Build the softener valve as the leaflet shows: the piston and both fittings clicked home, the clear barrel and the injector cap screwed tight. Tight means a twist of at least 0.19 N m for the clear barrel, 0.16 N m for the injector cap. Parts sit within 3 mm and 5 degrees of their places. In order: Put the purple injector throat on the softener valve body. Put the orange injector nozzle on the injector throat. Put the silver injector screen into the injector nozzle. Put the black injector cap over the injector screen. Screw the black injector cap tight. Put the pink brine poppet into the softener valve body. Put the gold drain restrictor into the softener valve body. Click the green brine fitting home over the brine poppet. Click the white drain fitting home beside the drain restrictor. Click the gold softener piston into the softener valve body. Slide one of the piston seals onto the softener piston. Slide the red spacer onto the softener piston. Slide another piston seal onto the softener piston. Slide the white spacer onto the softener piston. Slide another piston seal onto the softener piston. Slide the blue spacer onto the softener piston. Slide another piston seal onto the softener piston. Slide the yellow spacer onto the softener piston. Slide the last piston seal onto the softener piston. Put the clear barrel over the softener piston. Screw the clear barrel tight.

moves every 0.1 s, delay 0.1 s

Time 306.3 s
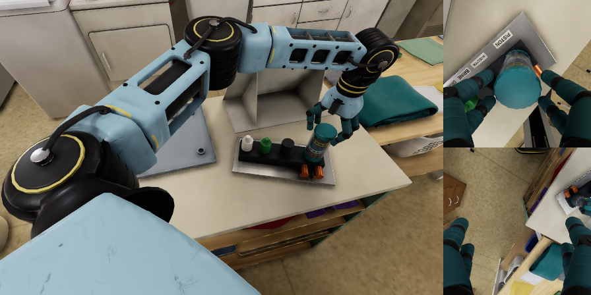C552 R618526281500600500431500572112t519434631i519566631m481566631r481434631e581503221 L570607347500600500581500442055t519536631i519464631m481464631r481536631e495546334 E546552

L499499499500425500500
L499499499500425500500
L499499499500425500500
L499499499500425500500
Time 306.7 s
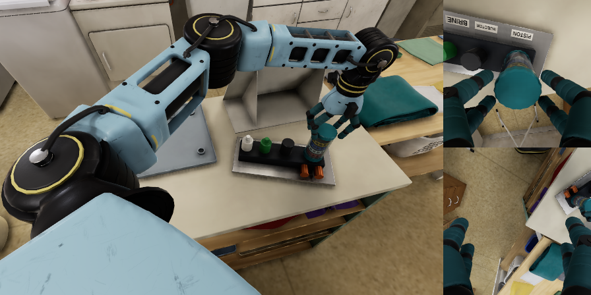C552 R618526281500600500431500572112t519434631i519566631m481566631r481434631e581503221 L570607347500600500597500524055t519536631i519464631m481464631r481536631e494545334 E546552

L499500499500425500500
L499500499500425500500
L499500499500424500500
L499499499500437500500t500489500i500511500m500512500r500488500
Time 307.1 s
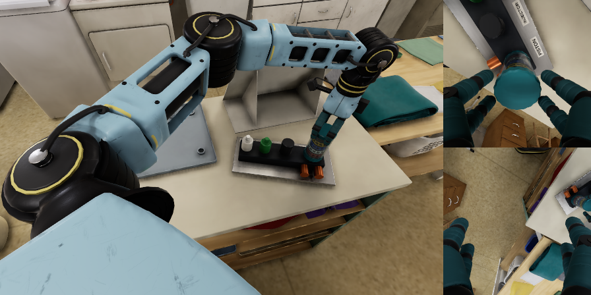C552 R618526281500600500431500572112t519434631i519566631m481566631r481434631e581503221 L570607347500600500545500590055t519536631i519464631m481464631r481536631e494545334 E546552

L499499499500460500500t500494499i500509499m500509499r500491499e504497498
Lt500496500i500504500m500504500r500496500
Lt500496499i500505499m500505499r500494499
Lt500486497i500519495m500519495r500480495
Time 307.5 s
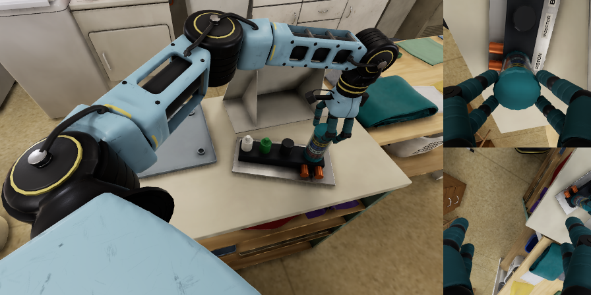C552 R618527281500600500431500572112t519434631i519566631m481566631r481434631e581502220 L570607347500600500501500600045t519530631i519470631m481469631r481531631e495544334 E546552

Lt500478493i500532489m500532489r500467488
L499499498500513500500t500476492i500535486m500536486r500464485
L499500498500536500500i500535486r500465486
L499500498500557500500t499478493
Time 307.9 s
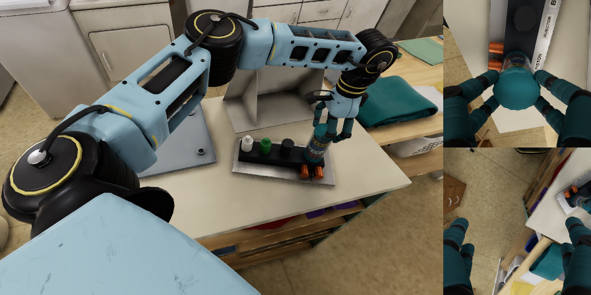C552 R618527281500600500431500572112t519434631i519566631m481566631r481434631e581502220 L570607347500600500507500600039t519527630i519472630m481471630r481528631e495544334 E546552

L498500498500569500500
L498500498500574500500
L498500498500575500500
L498500498500575500500
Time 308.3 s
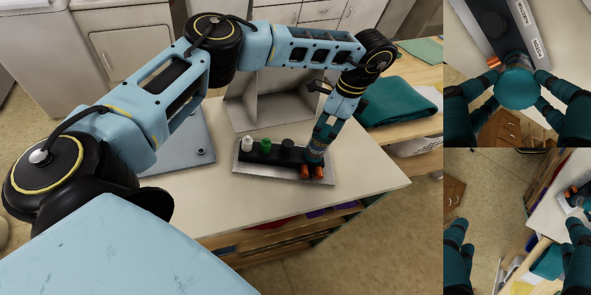C552 R618527281500600500431500572112t519434631i519566631m481566631r481434631e581502220 L570608347500600500575500567039t519527630i519472631m481471630r481529631e494545334 E546552

L498500498501575500500
L498500498501575500500
L498500498500576500500
L498500498500576500500
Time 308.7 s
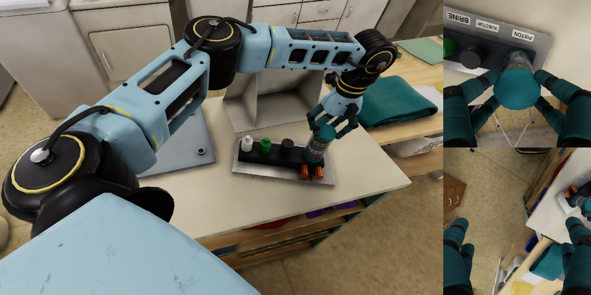C552 R618527280500600500431500572112t519434631i519566631m481566631r481434631e581502220 L570608347500600500599500487039t519527630i519472631m481471630r481529631e494546334 E546552

L498500498500575500500
L498500498500575500500
L498500498500575500500
L498500498500575500500
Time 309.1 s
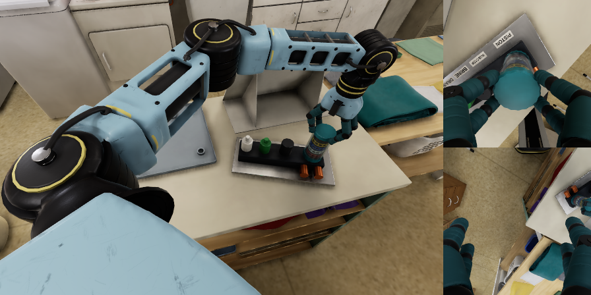C552 R618527280500600500431500572112t519434631i519566631m481566631r481434631e581502220 L570608347500600500555500416039t519527630i519472631m481471630r481528631e494547334 E546552

L498500499500575500500
L498500499500563500500e502498498
L498500499500540500500
hold
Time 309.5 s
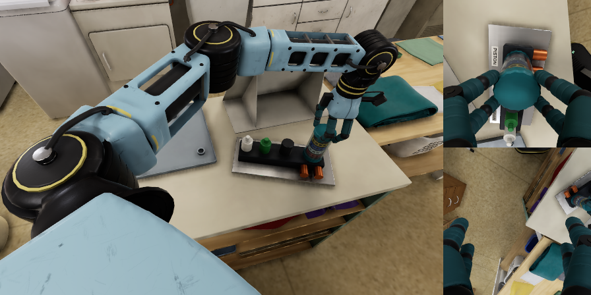C552 R618526280500600500431500572112t519434631i519566631m481566631r481434631e581503221 L570608347500600500479500402039t519527630i519472631m481471630r481528631e494547334 E546552

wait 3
Lt499483495i500527491m500527491r500473491
Lt500494499i500509498m500509498r500490498
Lt500501500i500499500m500499500r500501500
Lt500503500i500497500m500497500r500503500
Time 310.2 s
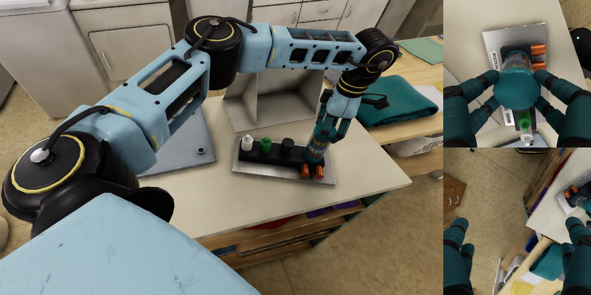C552 R618526281500600500431500572112t519434631i519566631m481566631r481434631e581503221 L570607347500600500471500404041t520527630i519471631m481471631r481529631e494546334 E546552

L498500499t500505500i500496500m500495500r500505500
Lt499508500i500494500m500493500r500507500
Lt499508500i500494500m500493500r500505500
Lt499504500i500496500m500497500
